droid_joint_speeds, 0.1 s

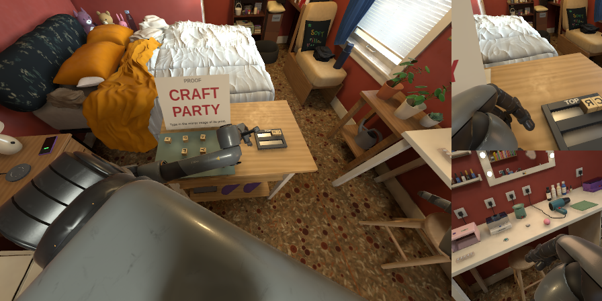R joints 4 137 -17 144 -130 65 10, 420 -409 1079, 76 -4 -65, -10 -99 -6, 96, tips 17 -13 122, 29 106 123, 6 107 125, -18 107 121. L joints 5 37 -40 118 -3 -68 103, 532 130 886, 25 -46 -85, -80 -60 8, 21, tips 17 -20 124, 26 -72 125, 6 -43 75, -13 -40 66. Torso joints 708. Base. Head 27 58. Camera 112 32 1449, 48 25 -84, 46 -89 0

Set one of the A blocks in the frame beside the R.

[-0.01, -0.01, 0.00, -0.01, 0.00, 0.00, 0.00, 0.00, 0.000, 0.000, 0.000, 0.000, 0.000, 0.000, 0.000, 0.000, 0.000, 0.000, 0.000, 0.000, -0.75, 0.46, 0.25, 0.58, 0.00, 0.28, -0.12, 0.78, 0.000, 0.000, 0.000, 0.000, 0.000, 0.000, 0.000, 0.000, 0.000, 0.000, 0.000, 0.000, 0.000, 0.000, 0.000, 0.00, 0.00, 0.00]
